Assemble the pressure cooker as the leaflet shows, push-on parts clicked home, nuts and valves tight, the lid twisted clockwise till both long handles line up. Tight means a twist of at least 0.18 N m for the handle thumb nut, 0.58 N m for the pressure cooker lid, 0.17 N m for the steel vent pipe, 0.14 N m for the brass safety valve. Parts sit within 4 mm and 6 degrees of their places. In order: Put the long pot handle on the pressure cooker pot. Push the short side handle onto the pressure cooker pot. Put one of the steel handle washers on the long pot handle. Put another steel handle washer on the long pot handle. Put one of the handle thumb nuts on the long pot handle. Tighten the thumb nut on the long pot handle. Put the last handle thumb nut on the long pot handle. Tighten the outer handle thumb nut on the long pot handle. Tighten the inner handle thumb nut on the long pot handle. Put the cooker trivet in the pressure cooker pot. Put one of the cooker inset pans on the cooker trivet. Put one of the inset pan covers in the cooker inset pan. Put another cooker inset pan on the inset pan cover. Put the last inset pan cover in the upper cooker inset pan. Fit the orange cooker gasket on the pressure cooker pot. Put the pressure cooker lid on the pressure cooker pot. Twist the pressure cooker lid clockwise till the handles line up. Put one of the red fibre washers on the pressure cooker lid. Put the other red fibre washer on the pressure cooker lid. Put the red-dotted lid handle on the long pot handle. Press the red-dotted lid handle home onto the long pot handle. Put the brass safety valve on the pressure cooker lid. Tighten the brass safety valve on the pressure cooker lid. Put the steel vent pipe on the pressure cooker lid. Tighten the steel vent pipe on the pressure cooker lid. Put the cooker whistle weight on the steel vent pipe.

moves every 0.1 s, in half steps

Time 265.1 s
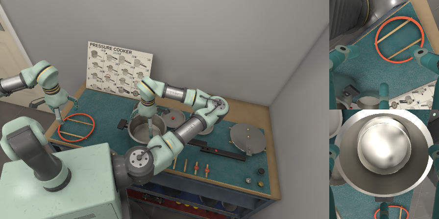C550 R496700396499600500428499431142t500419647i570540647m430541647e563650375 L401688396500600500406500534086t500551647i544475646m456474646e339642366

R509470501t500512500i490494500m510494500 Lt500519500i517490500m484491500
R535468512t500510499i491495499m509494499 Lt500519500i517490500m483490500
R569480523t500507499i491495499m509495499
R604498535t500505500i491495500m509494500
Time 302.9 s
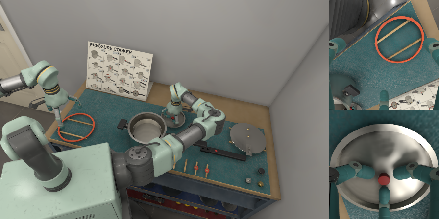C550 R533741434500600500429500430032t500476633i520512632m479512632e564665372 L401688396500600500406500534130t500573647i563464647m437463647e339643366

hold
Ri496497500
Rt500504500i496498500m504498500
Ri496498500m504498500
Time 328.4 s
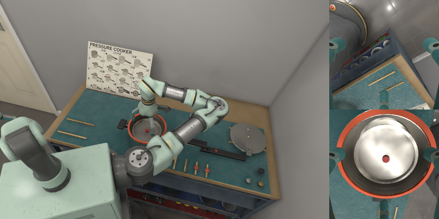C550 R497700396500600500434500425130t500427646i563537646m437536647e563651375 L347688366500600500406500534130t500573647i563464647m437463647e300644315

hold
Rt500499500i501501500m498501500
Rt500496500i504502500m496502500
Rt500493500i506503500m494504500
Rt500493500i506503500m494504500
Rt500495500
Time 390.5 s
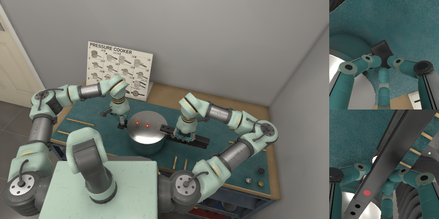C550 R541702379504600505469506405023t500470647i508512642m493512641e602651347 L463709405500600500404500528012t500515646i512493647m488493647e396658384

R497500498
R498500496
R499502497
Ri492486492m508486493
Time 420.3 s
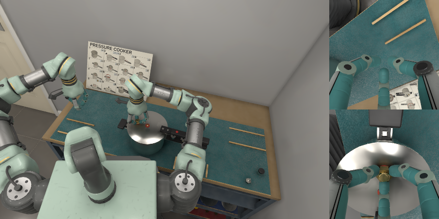C550 R484702399499600499578501563017t500483645i514509645m486508645e550661384 L414688410500600500404500529014t500515647i512493646m487492647e360643366

R501500498500636500500i477487485m524487484
R501500498500634500500e493520500
R501500498500634500500e497508501
R501500498500634500500e497506501
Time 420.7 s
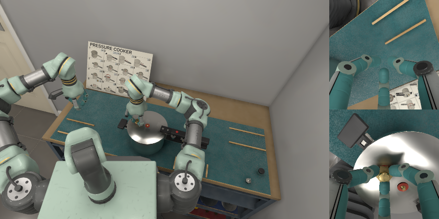C550 R484702399499600500599501486017t500484645i515509645m486509645e549664384 L414688410500600500404500529014t500515647i512493646m487492647e360643366

R501500498500634500500e497504501
R501500498499634502500e498508499
R503500499499634502500e500500500
R503500499499636502500e500500500
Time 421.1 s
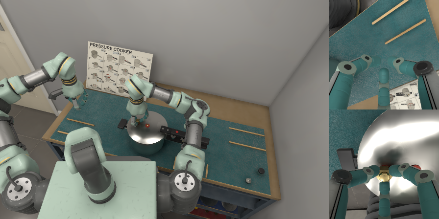C550 R484702399499600500557501418017t500484645i514509645m486509645e549665384 L414688410500600500404500529014t500515647i512493646m487492647e360643366

R503500499498634499500e500502500
R501500498498634499500e497500501
R501500498500634500500e497500501
R502500497500634500500e500500500
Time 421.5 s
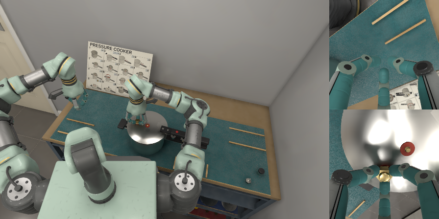C550 R484702399499600500478500402017t500484645i515509645m486509645e549664384 L414688410500600500404500529014t500515647i512493646m487492647e360643366

R504500498500634500500e500500500
R504500498499634502500e500500500
R502500497499636502500e497502501
R502500497500634500500e497502501
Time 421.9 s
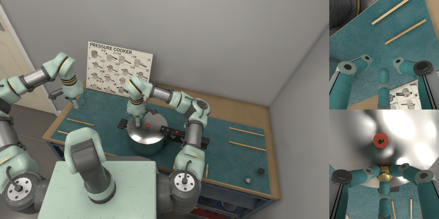C550 R484702399499600501414500450017t500484645i515509645m486509645e550664384 L414688410500600500404500529014t500515647i512493646m487492647e360643366

R502500497498634499500e497500501
R502500497497628501500e497498501
R502500497499610502500e502490501
R502500497500584500500
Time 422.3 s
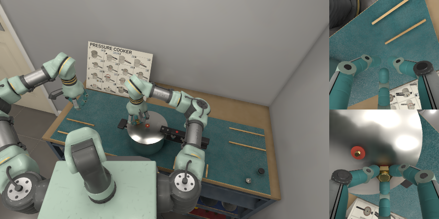C550 R484703399500600500402500522017t500484645i515509645m486509645e549663384 L414688410500600500404500529014t500515647i512493646m487492647e360643366

R502500497500548500500i476488485m523486484e502490501
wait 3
Rt500513494i483491490m517489489
Rt500504499i495497498m505497498
Rt500499500i501500500m499500500
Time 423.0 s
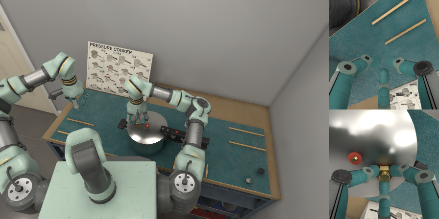C550 R484702399500600500407500536018t500483646i515509645m486509645e550662385 L414688410500600500404500529014t500515647i512493646m487492647e360643366

Rt500498500i502501500m498501500
Rt500497500i502502500m498502500
Rt500497500i502501500m498501500
R501498498i502501500
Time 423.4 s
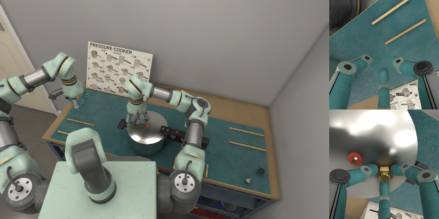C550 R484703399500600500407500535024t500480646i517511645m483511646e550662385 L414688410500600500404500529014t500515647i512493646m487492647e360643366

Rt500498500m498501500
R501496498500496500500t500498500i502501500m497501500
R501496498500474500500t500498501i502501501m497501501
R501494498500446500500t500498501i502501501
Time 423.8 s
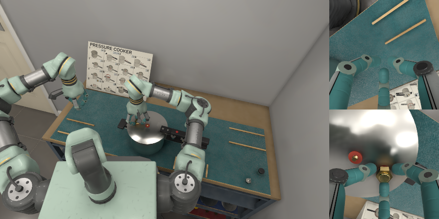C550 R484703399500600500404500527030t500477646i520512646m480512646e550662385 L414688410500600500404500529014t500515647i512493646m487492647e360643366

R501494498500408500500
R502494497502382501500t500499500
R502496497502364501500i501500500
R502498497500360500500
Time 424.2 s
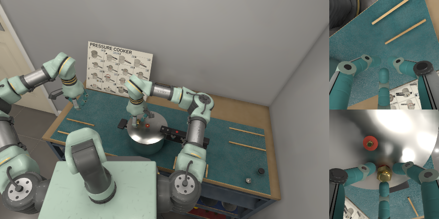C550 R484702399500600500410500457032t500476647i521512646m479512646e552656384 L414688410500600500404500529014t500515647i512493646m487492647e360643366

R501498498500358500500e503468499
R501498498500360500500
R501498498500358500500
R502498497500358500500
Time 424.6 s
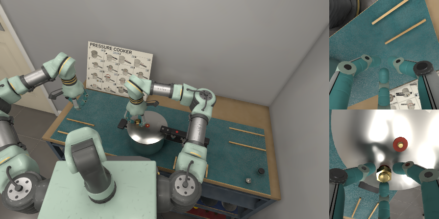C550 R484702399500600500475500403032t500476647i521512646m479512647e552649384 L414688410500600500404500529014t500515647i512493646m487492647e360643366

R501496498502358501500
R502496497502358501500
R501498498502358501500
R502498497500358500500
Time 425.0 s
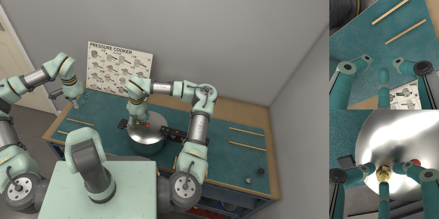C550 R484702399500600500558500419032t500476647i521512646m479512647e553643384 L414688410500600500404500529014t500515647i512493646m487492647e360643366

R501498498500358500500
R501496498500358500500e497478498
R501496498502358501500
R501498498502360501500
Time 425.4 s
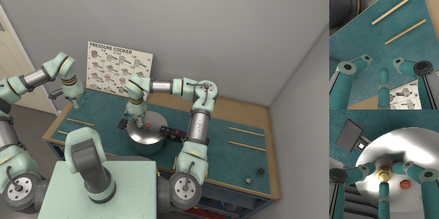C550 R484702399500600500600500493032t500476647i521512646m479512647e552638383 L414688410500600500404500529014t500515647i512493646m487492647e360643366

R502498497502360501500
R502498497500358500500
R502496497500358500500
R501498498500358500500
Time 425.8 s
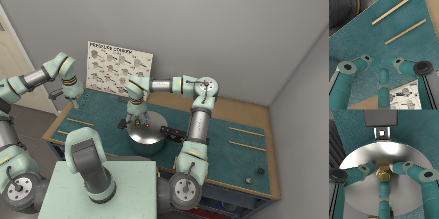C550 R484702399500600500570500572032t500476647i521512646m479512647e552633382 L414688410500600500404500529014t500515647i512493646m487492647e360643366

R501498498502358501500
R499498497502364501500
R501496498500386500500
R501496498500416500500
